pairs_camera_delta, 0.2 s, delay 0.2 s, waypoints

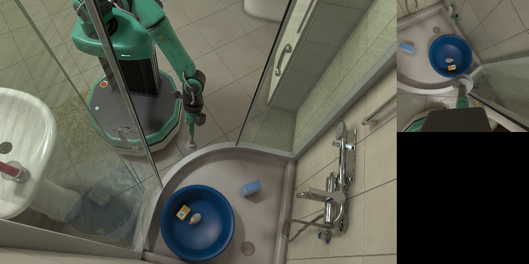R -28 53 1130, -6 76 65, -66 46 -59, 40. Camera 1834, 2 -40 -92

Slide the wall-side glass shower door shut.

position x=+1 y=-21 z=-45 rotation rx=-0.1 ry=+0.1 rz=-0.1
